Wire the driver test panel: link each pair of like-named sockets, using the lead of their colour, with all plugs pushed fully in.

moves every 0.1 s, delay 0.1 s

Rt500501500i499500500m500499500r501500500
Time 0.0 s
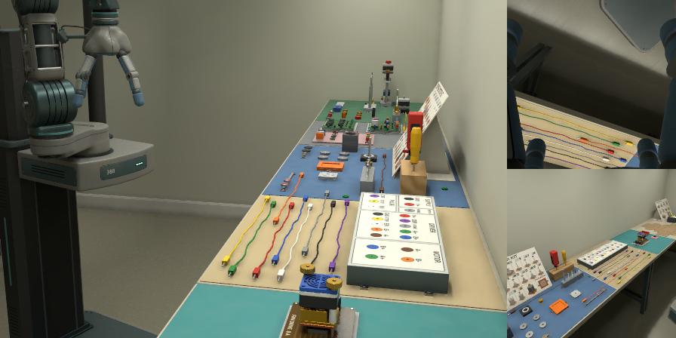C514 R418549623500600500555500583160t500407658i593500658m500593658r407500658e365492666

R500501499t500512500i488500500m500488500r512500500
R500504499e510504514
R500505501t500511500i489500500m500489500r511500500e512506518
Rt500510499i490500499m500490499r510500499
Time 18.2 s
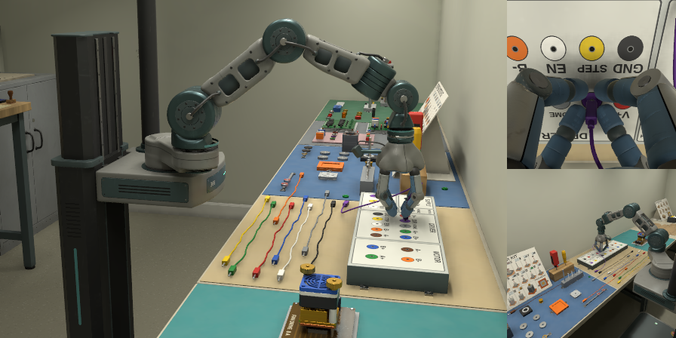C514 R587610610503600499584498554026t500478657i521500657m500523657r477500657e519516618

R508489498501500502500r498500501
R512492498501500502500r500500499
R509496498r501500499
Rm500499500
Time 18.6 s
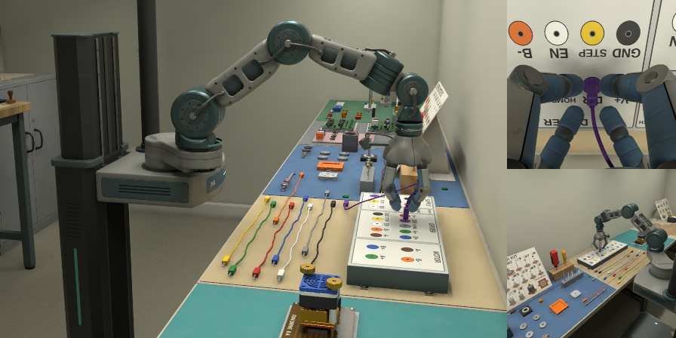C514 R590607610500600500584500555031t500476657i524500657m500526658r476500657e522518618

hold
Rt500505500i496500500m500494499r504500500
hold
R500501500t500505500m500494499r504500500
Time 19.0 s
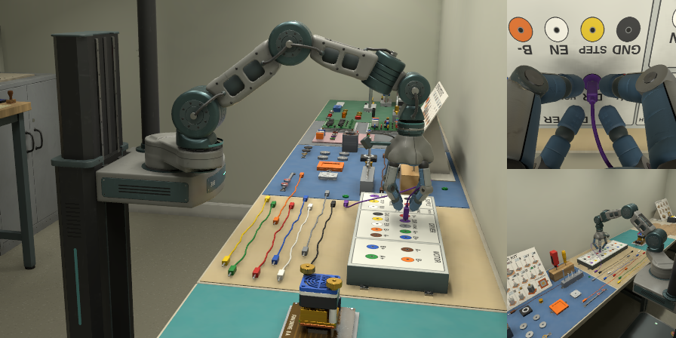C514 R590607609500600500584500554023t500480657i522500657m500522657r478500657e522518618

Rt500505500i496500500m500495500r504500500
Rt500505500i496500500m500496500r504500500
Rt500505500i496500500m500496500r504500500
Rt500505500i496500500m500496500r504500500
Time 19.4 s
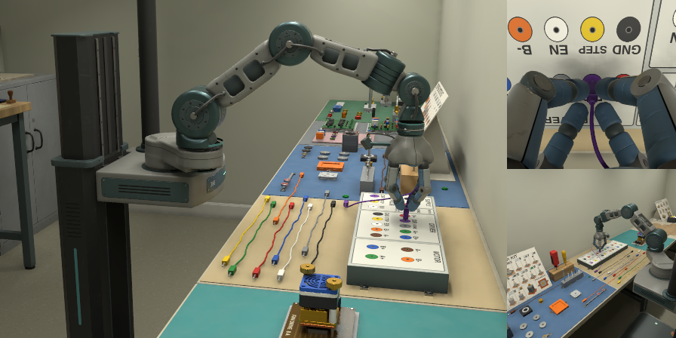C514 R590607609501600500584500554013t500485658i518500657m500517657r483500657e522518618

Rt500505500i496500500m500496500r504500500
Rt500505500i496500500m500496500r504500500
Rt500501500i496500500m500500501r505500500
Ri496500500r505500500
Ri495500500m500501499r505500500
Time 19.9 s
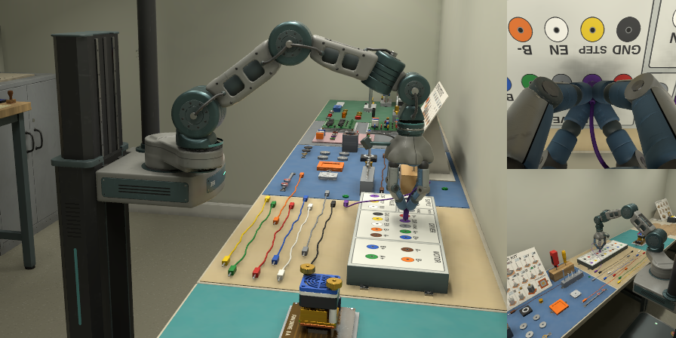C514 R590607609501600500584500554008t500488658i513500658m500515658r487500658e522518618

Ri495500500r501500499
Rt500502499i498500499m500498499r502500499
Rt500507497i491500495m500490496r510500495
hold
Rt500506497
Rt500505497i492500495m500491495r511500494
Rt500506497i490500495m500489495r512500494
Rt500507496i489500494m500488494r513500493
R500502500i488500493m500487493r514500492
Rt500508496i487500493m500486493r515500492
R500503500t500509495i486500492m500485492r516500491
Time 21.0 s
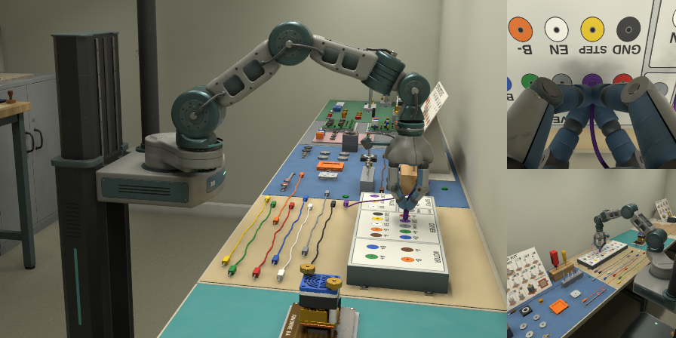C514 R590607609501600500584500554001t500492656i509500657m500512657r489500658e522518618

R500505500i485500491m500484491r517500490
R500508500t500510494i484500490m500483490r519500489
R500510500i483500490m500482490
R500512500t500511494i482500489m500481489r521500488
R500512500t500512493i481500488m500480488r522500487
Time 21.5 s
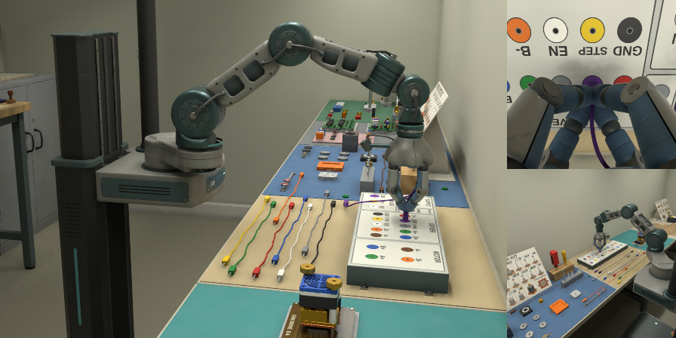C514 R590608609501600500584499554001t500492656i509500656m500512657r490500657e523518618

R501514500t500513492i480500487m500479487r523500486
Ri479500486m500478486r524500485
Rt500514492i478500486m500477486r525500484
Rt500515491i477500485m500476485r526500483
Ri476500484m500475484r527500482
hold
R501510500t500508494i485500490m500483489r518500488
R501506500t500494499i503500497m500500497r499500496
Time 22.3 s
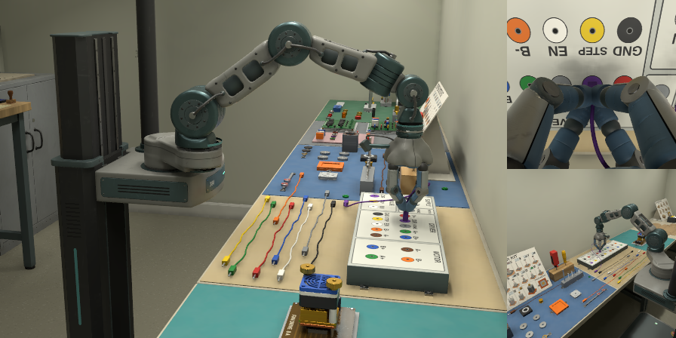C514 R590608609501600499584499554001t500492656i509500656m500512656r490500657e523518618

R501503500t500484501i515500501m500512501r486500500
R500500500t500482502i517500502m500514501r484500501
R500496500t500485502i517500503m500516502r483500502
R500492500t500494501i508500501m500508501r492500501
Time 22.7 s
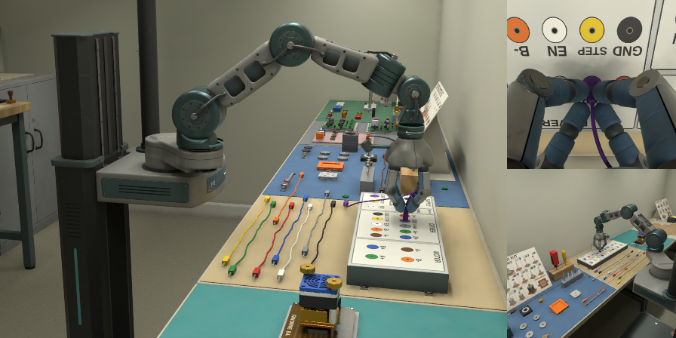C514 R590608609500600500584500554026t500477657i521500657m500522657r478500657e523518618

R500486500t500499501i502500501m500502501r498500501
R500480500t500501500i498500500m500499500r502500500
R499470502500501500500t500504498i492500497m500493497r508500497e493493501
R498465505501503500500t500501500i499500500m500499500r501500500
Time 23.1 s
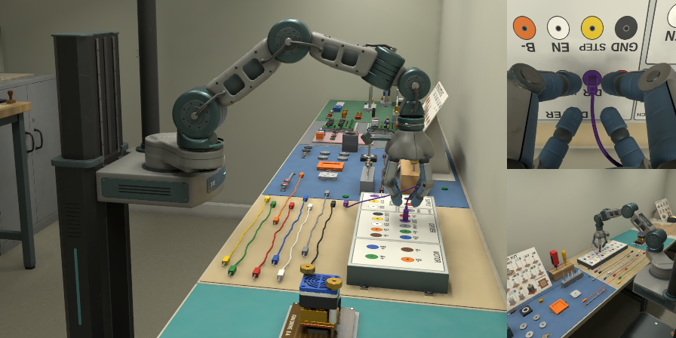C514 R590601609501600500584500554033t500474658i526500657m500526657r474500657e521515619

R495474511502509498500i501500500
R492488518504515497500t500498501
R489497523505517497500m500502501
R488499524506517498500
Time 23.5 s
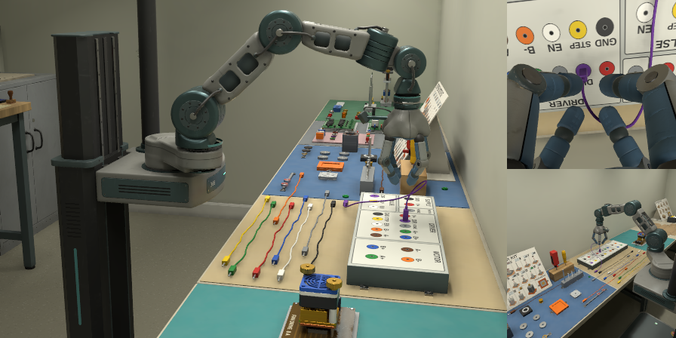C514 R588592615504600503591495540032t500474657i525500657m500525657r475500657e514510620

R488500525506517498500r499500500
R489500525506518498500
R489500525506518498500
R489500524506517498500
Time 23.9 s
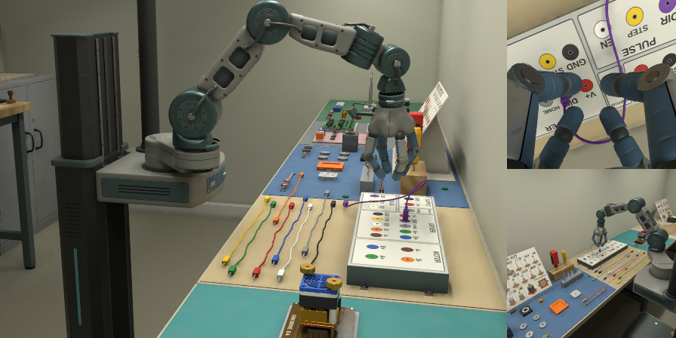C514 R583592626509599509598489514033t500474657i525500657m500526657r474500657e508505621

R489500524506517498500
R489500524507517499500
R489500524507517499500
R490500524507517499500
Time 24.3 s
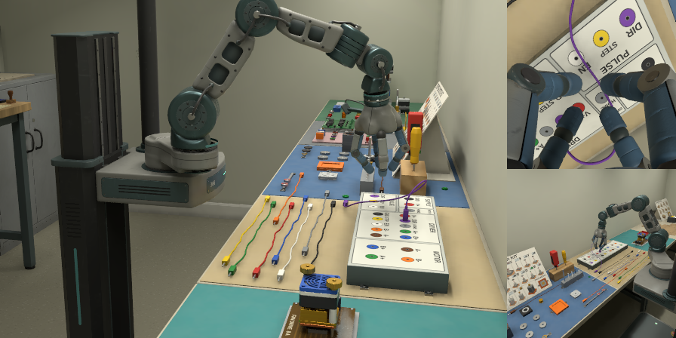C514 R578592637515598515598487488033t500474657i525500657m500526657r474500657e501501623

R490499524508517499500
R489499523508517500500
R489499523508516500500
R490499523508516500500
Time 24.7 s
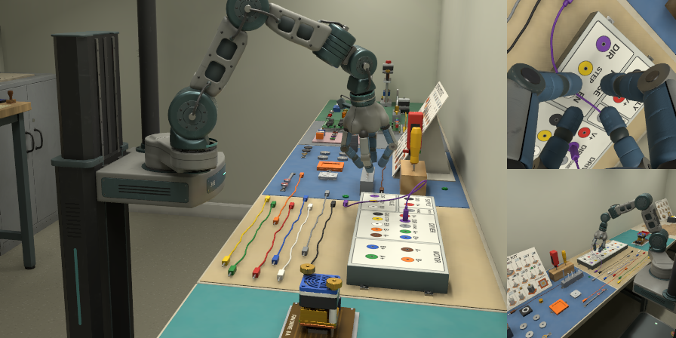C514 R574592647521596521592489462033t500474657i525500657m500526657r474500657e496498625

R490500523508516500500
R489500523509516501500
R489499523509516501500
R490500523509516501500
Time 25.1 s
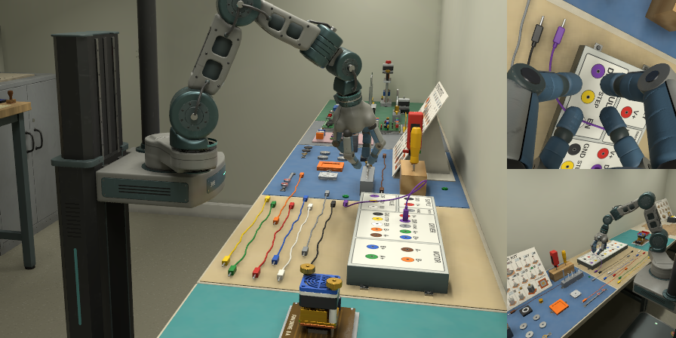C514 R570591658526593527579495439033t500474657i525500657m500526657r474500657e491496627

R490504523509516501500
R490510522509516502500
R490516521510515502500e499503503
R490523520510515502500e503506504
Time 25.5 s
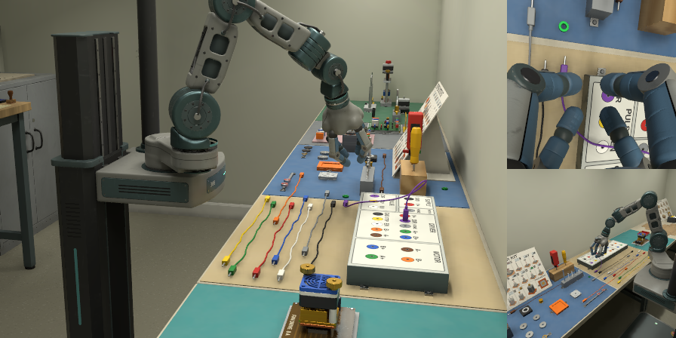C514 R566594668532589532563506422033t500474657i525500657m500526657r474500657e489496629

R492529516509513502500
R495532512507511501500
R497529507505507501500
R498522502
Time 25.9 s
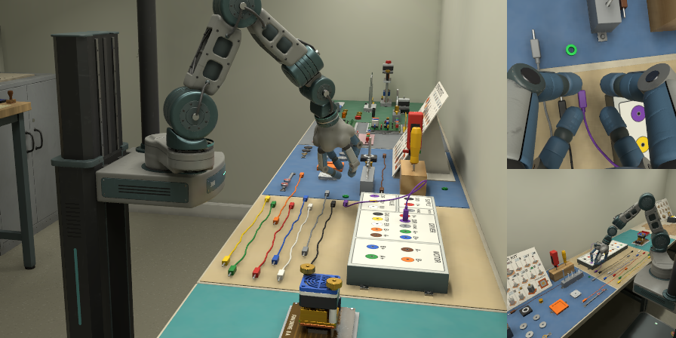C514 R563607674536586536547517413033t500474657i525500657m500526657r474500657e494499632

R499512500
R500504500
hold
hold
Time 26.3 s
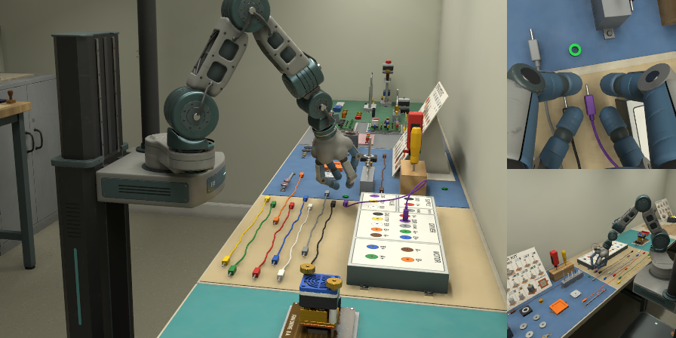C514 R562611675536586537546518413033t500474657i525500657m500526657r474500657e497500632

R503504497502504503500i501500500
R506508494504508507500
R507510493505509509500
R507510494504508508500
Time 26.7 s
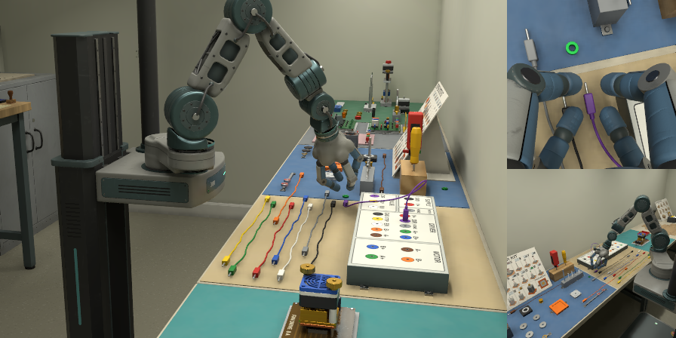C514 R564613673533587538538525411033t500474657i526500657m500526657r474500657e501502631

R503515496502505505500
R501521499
R500520500
R500515500
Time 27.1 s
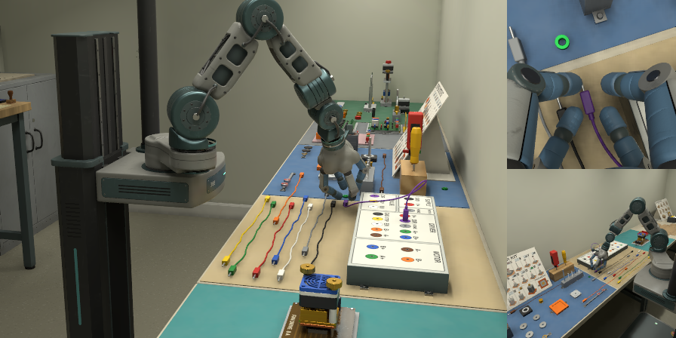C514 R565620672530587538531529410033t500474657i526500657m500526657r474500657e507506632

R499508500501500501500
R498505501502500503500r496500502
R498503501503500504500r494500502
R497503502502500504500t500505500i496500500m500497501r501500502
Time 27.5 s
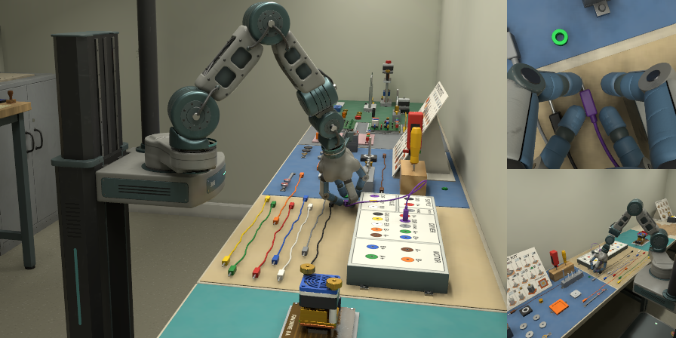C514 R565623672528587540530532410032t500474657i526500657m500524657r477500656e509508631

R497504501501500503500m500497501r502500501
R498505501t500505500i496500500m500497501r502500501
Rt500505500i496500500m500503501r497500501
Rt500505500i496500500
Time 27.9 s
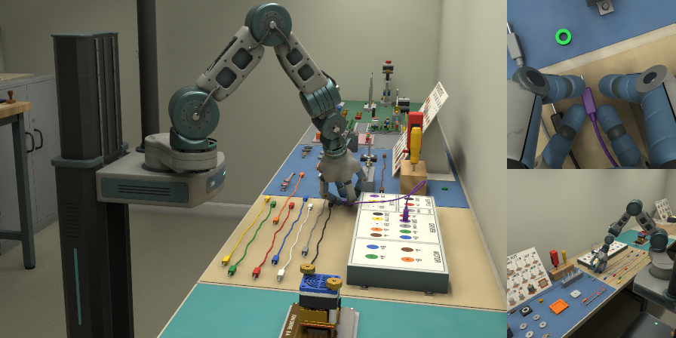C514 R565623672525588541529534410022t500479657i523500657m500520657r480500656e510508631

Rt500505500i496500500
Rt500505500i496500500
R499503501t500505500i496500501
Rt500505500i496500501
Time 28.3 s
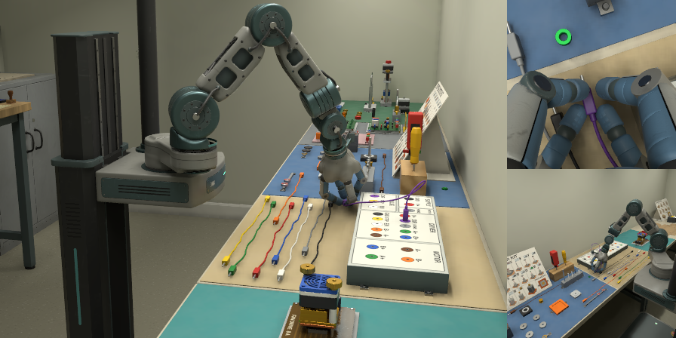C514 R565623672525588541529534410016t500485658i518500657m500520656r480500656e510508631

Rt500505500i495500500
R499502500t500500499i494500500
Rt500500499i494500499
Ri494500499
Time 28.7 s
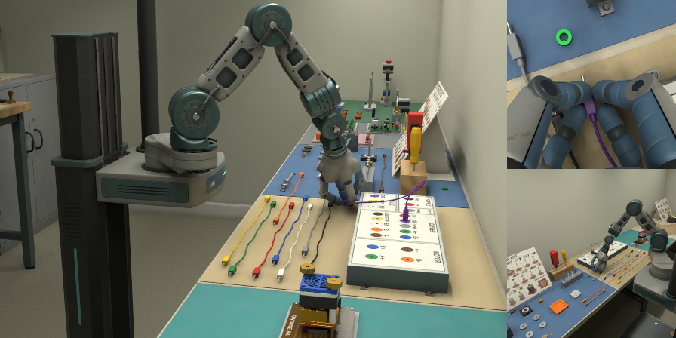C514 R565623672525588541529534411015t500487658i513500658m500521656r479500656e510508631

Ri494500500
Ri496500499
Rt500508496i489500494m500492497r508500497
Rt500515491i479500485m500481490r519500490
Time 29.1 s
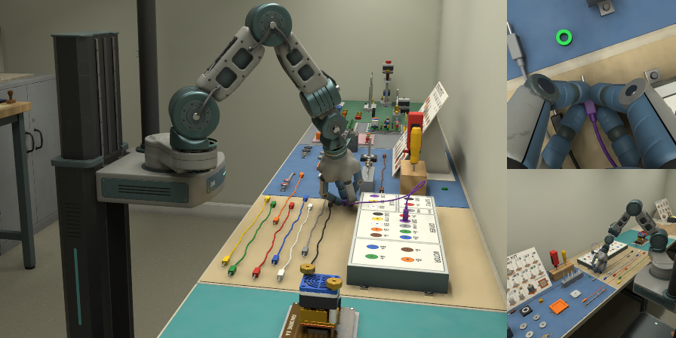C514 R565623672525588541529534411015t500487658i510500658m500521656r479500656e510508631

Rt500520488i472500479m500474485r526500485
R500501500
R500497500i475500482m500478487
R500492499i475500482
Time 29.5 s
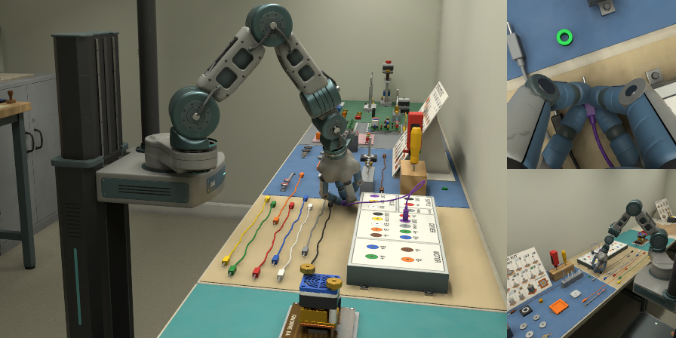C514 R564624672525588541529534411010t500488657i506500656m500517655r482500655e510508631

R500484499t500516490i479500485m500481489r521500488
R501477499t500512493i484500489m500486492r516500492
R500474500
R499476501t500513493i482500488m500484492r517500491
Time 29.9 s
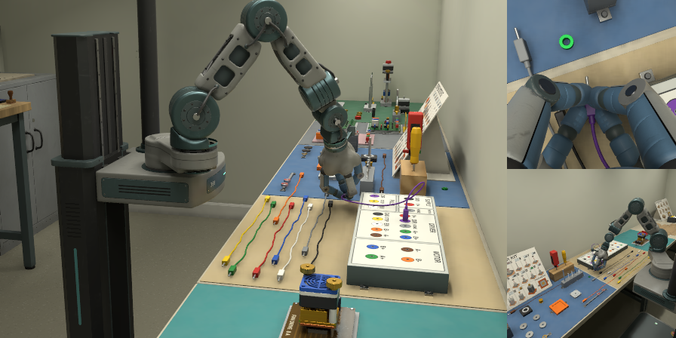C514 R565616672525588541529534411009t500489656i506500655m500517655r482500655e504504630

R499485501t500515492i480500486m500481490r520500489
Rt500517490i477500484m500479488r523500487
Rt500518489i476500482m500477486r524500485
Rt500515491i479500485m500481489r521500488
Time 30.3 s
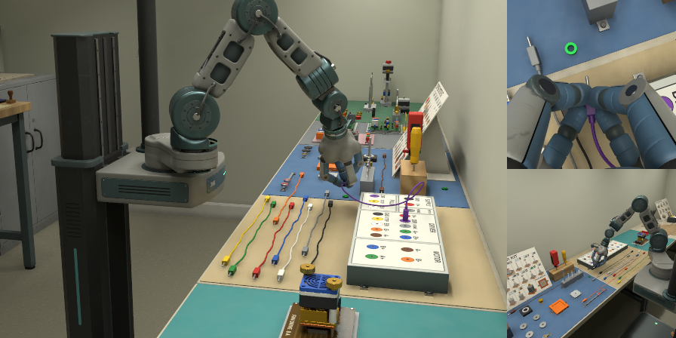C514 R564611672525588541529534410009t500489656i506500655m500517655r482500655e502502630

R500498500t500512493i484500489m500486492r516500491
R500487500500499499500t500513493i483500489m500484492r517500491
R501475500499497498500t500515491i480500486m500481489r520500488
R501466500495493495500t500517490i477500484m500479487r523500487
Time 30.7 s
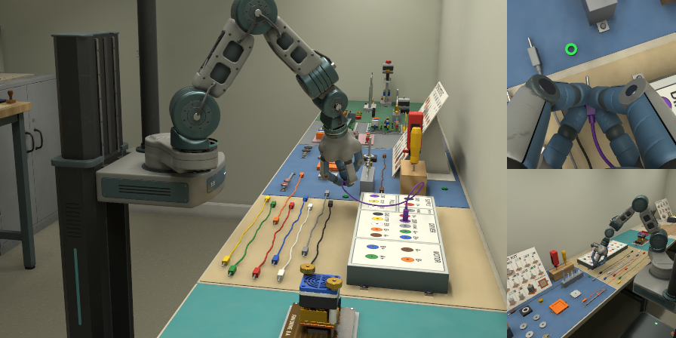C514 R564607672525587541530533411010t500489656i506500655m500518655r482500655e499500629

R502463500492489493500t500517489i476500482m500477486r524500485
R503468500491487492500
R504477499490486491500
R505486499490486491500t500514491i480500486m500481489r521500488
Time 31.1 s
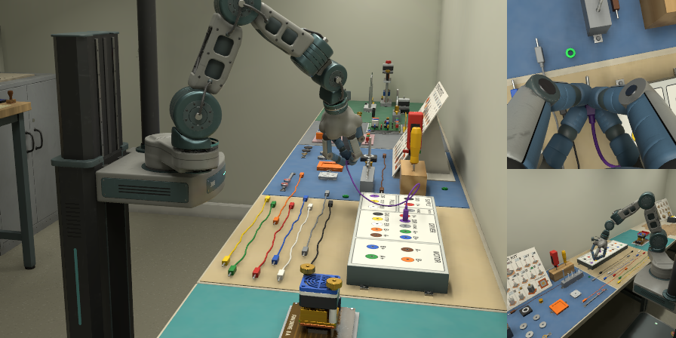C514 R566593672529589536548519414009t500489656i506500655m500517655r482500655e490496629

R504491499490486492500t500508495i488500492m500489494r512500494
R504496498490486492500t500502499i497500498m500498499r503500499
R504500498489486492500t500499500i502500500m500502501r499500500
R504502498489486493500
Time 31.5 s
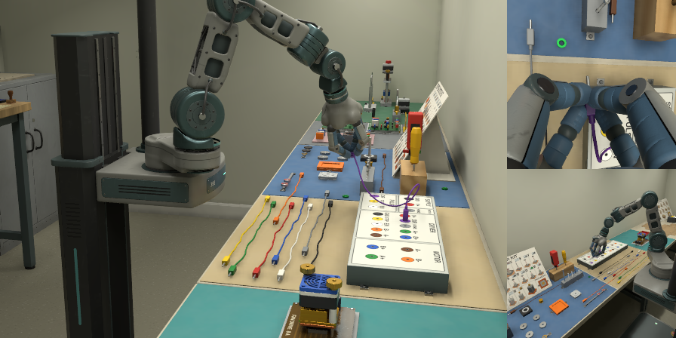C514 R567590671533590529566500425012t500488656i507500655m500519655r481500656e488495630

R504501498489486493500
R504501497489486493500
R504502498489486493500
R505502498489486494500
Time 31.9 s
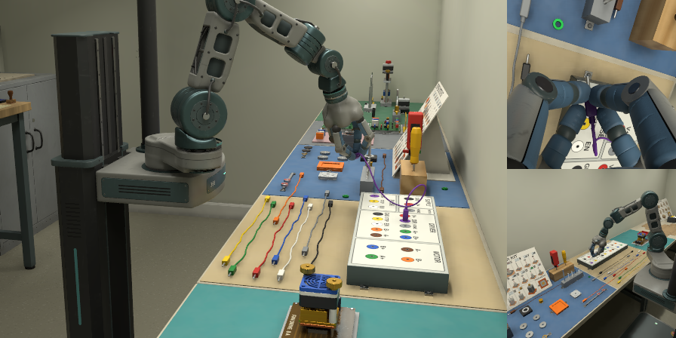C514 R569590670537590521579481442015t500486657i509500655m500520656r480500656e488495632

R504502497488486494500
R504502497488486494500
R504502497488486495500
R505502497488486495500
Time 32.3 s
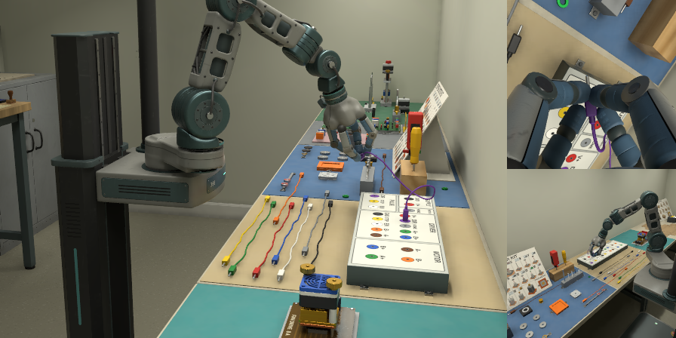C514 R571591668541590514587466465015t500486657i509500655m500520656r480500656e489495634

R505502497488486495500
R505501496487487495500
R505501496487487496500
R505501496487486496500
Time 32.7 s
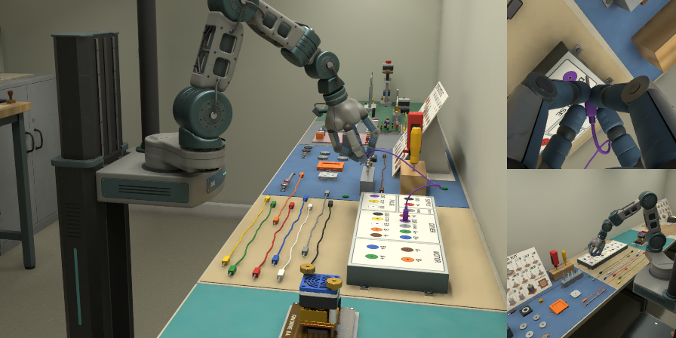C514 R574592666545589506589455491015t500486657i509500655m500520656r479500656e490495636

R505502496487486496500
R505502496487487497500
R505501496487487497500
R505501496487487497500
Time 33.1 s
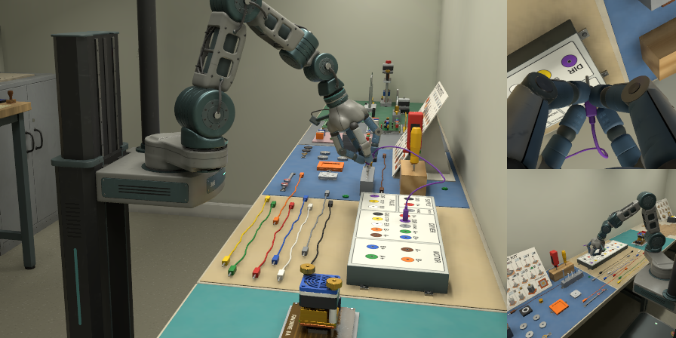C514 R576593665549587499586452519015t500486657i509500655m500520656r479500656e492495639

R505502495487487498500e504505504
R505506495486487498500
R504512495486487498500
R504522498488489499500
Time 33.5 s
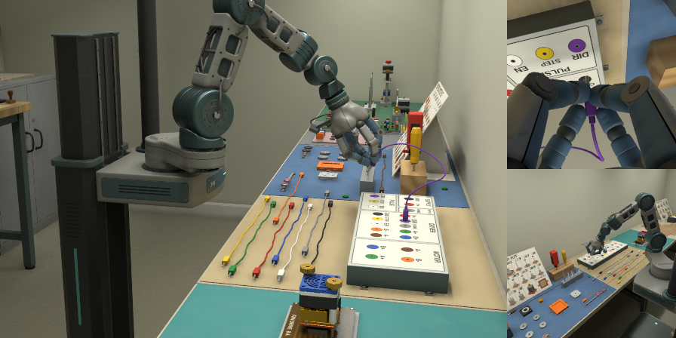C514 R578594662553584492578456545015t500486657i509500655m500520656r480500656e494497642

R503530498491492499500
R501529498495496499500
R499523500
R499513500
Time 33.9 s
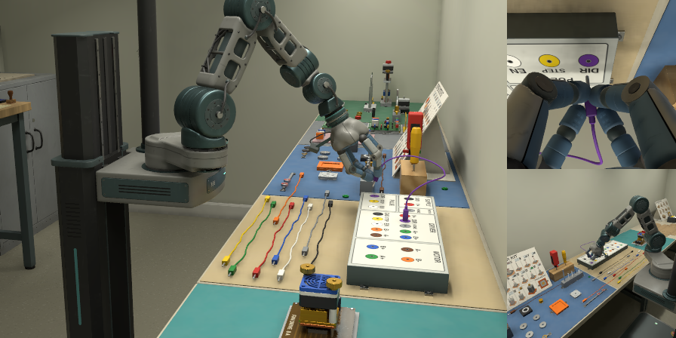C514 R579606661555583488572461557015t500486657i509500655m500520656r480500656e501501647

hold
R500500500i499500500
hold
hold
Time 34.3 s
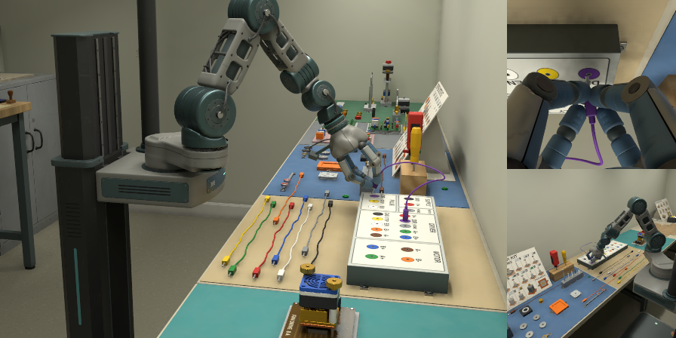C514 R579608661555583488572460557015t500486657i509500656m500520656r480500656e501502648

hold
Rt500502499
hold
hold
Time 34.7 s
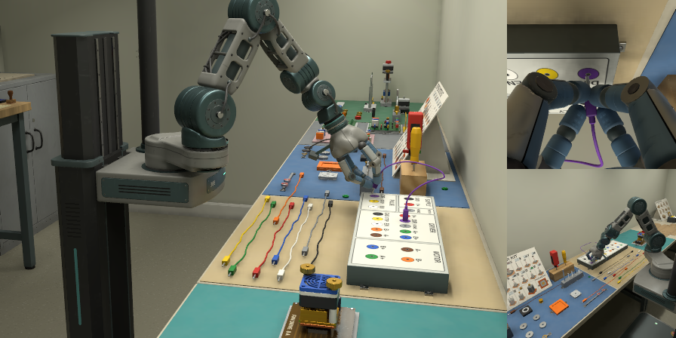C514 R579608661555583488572460557015t500486656i509500656m500520656r480500656e501502648

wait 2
R501503500500499500500
R502506501
R503505500i498500499
R504503500
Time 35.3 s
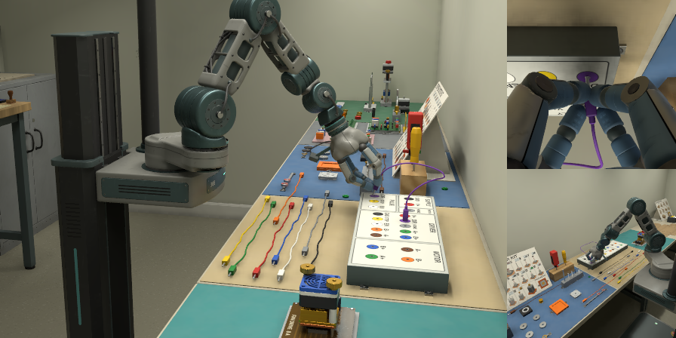C514 R580610662555583488572460557015t500486656i508500656m500520656r479500656e503502649

R504502499501500501500
R503502499t500506498i493500497m500493497r507500497
R498502499500500502500t500513494i483500490m500482491r518500491
R494501499500500503500t500519489i474500482m500474484r527500484
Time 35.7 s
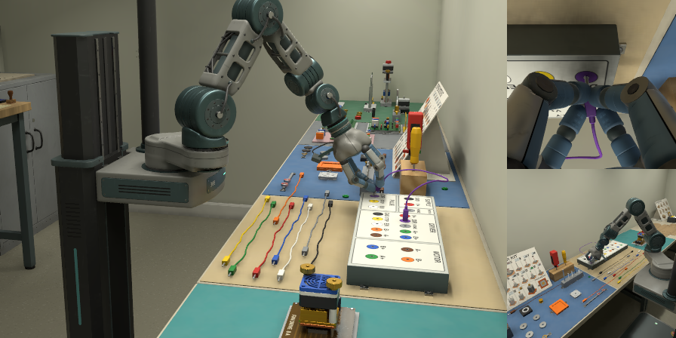C514 R581610661554584489572461557011t500488656i507500655m500518656r481500656e503503648

R491501499501500504500t500520487i472500479m500473482r529500482
R490502498501500505500t500522486i470500476m500471480r532500479
Rt500524484i468500474m500469478r534500477
Ri469500474
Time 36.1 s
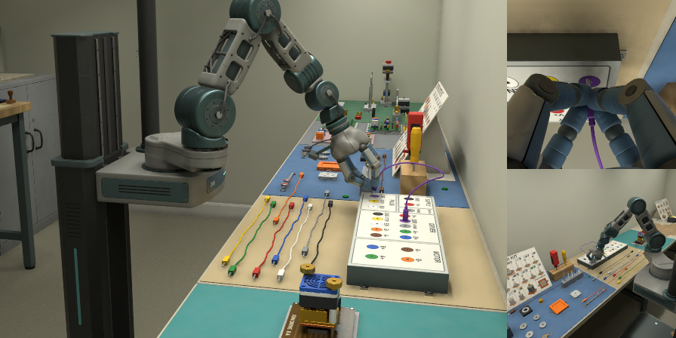C514 R578610661550586490574464557008t500489656i505500654m500516654r482500655e502502647

hold
hold
hold
Rt500523484
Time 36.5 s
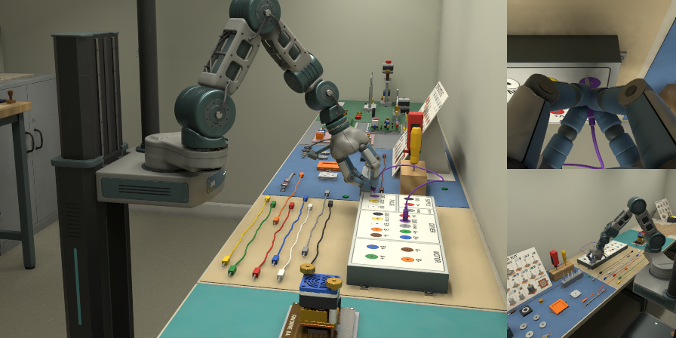C514 R578610661550586490574464557008t500489656i505500654m500516654r482500655e502502647

R498502499t500517489i476500482m500476485r526500484
R498497499t500512493i484500488m500484491r519500490
R499493500500500500500t500505496i493500494m500493496r510500495
R503494502499500496500t500499500i502500500m500501501r501500500
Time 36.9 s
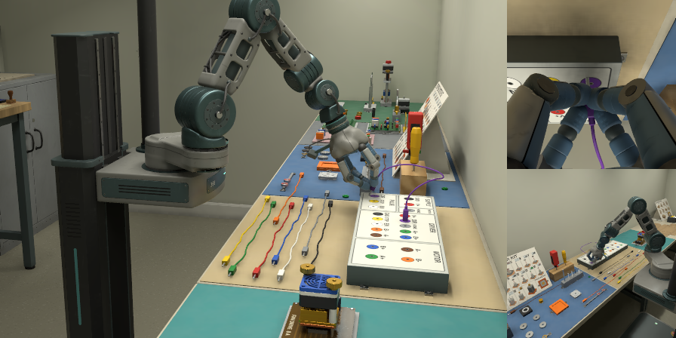C514 R578609661549586490574464557010t500488656i505500654m500517655r481500656e501501646

R505499504499500494500t500498500i503500501m500502501r499500500
R503501504499500496500r501500500
R501500501r501500499
R500500500500500499500t500501500
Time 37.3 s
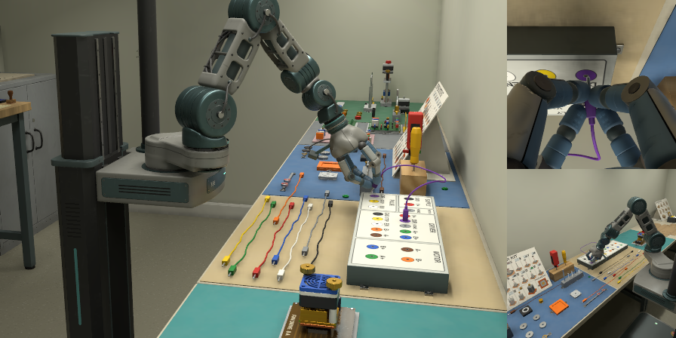C514 R579608662554583489572461557015t500485656i508500655m500520656r479500656e501501648

hold
Rt500511494i485500491m500484492r517500492
Rt500520487i472500479m500471481r530500481
Rt500522485i470500475m500468478r533500478
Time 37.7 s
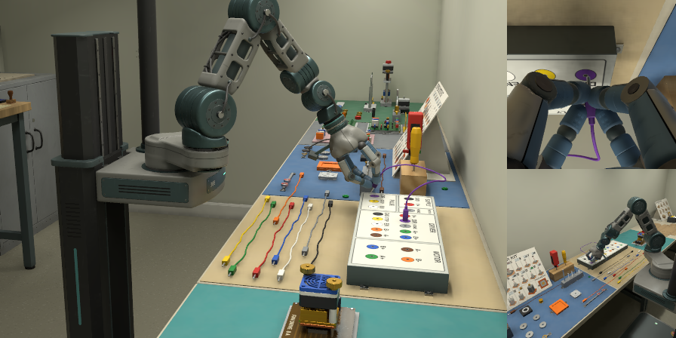C514 R579608662555583489572460557010t500488655i505500653m500517655r482500655e501501648

Rt500514491i480500485m500477486r524500486
Rt500508495i489500492m500486492r516500491
Rt500502499i498500498m500495497r507500497
Rt500496502i506500503m500503501r499500501
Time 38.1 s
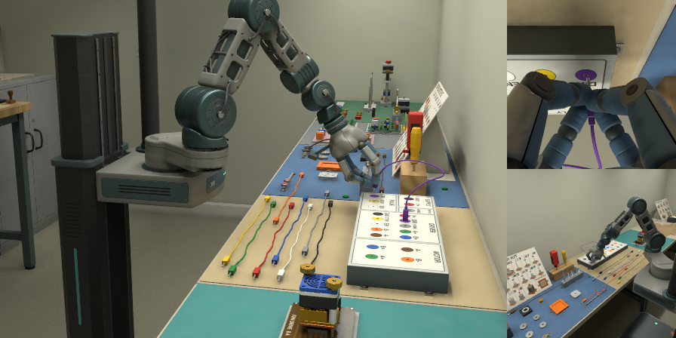C514 R579608662555583489572460557011t500487655i504500653m500517655r482500655e501501648

Ri506500502
hold
Ri502500501r501500499
Rt500511494i485500491m500484492r517500491
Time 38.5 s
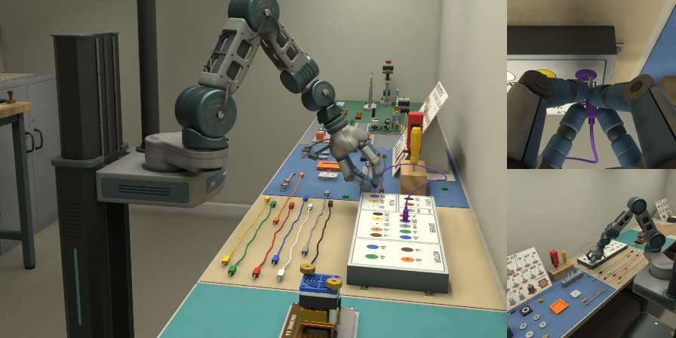C514 R579608662555583489572460557017t500484657i510500655m500520656r480500657e501501648

Rt500521487i472500480m500470482r530500481
Rt500524484i468500474m500466476r535500476
Rt500516490i479500484m500475484r526500483
Rt500509495i488500492m500483491r518500490
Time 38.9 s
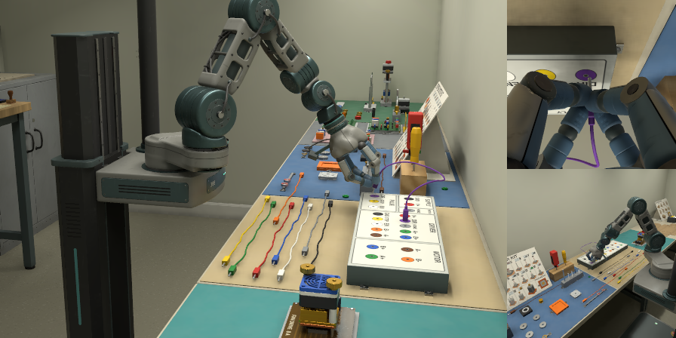C514 R579608662555583489572460557009t500488654i503500651m500517655r482500655e501501648

Rt500503499i496500498m500492496r509500495
Rt500497502i505500503m500501500r501500500
Rt500496502i506500503m500502500r499500500
Rm500501500
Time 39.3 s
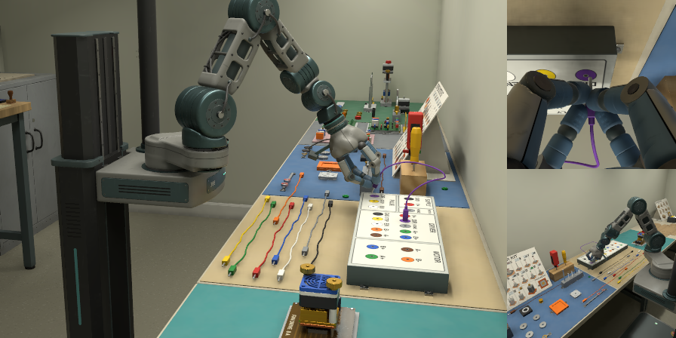C514 R579608662555583489572460557016t500485656i507500654m500520656r481500656e501501648

hold
Rt500511494i487500491m500484492r517500491
Rt500521487i472500480m500470482r530500481
Rt500524484i469500474m500466476r534500476
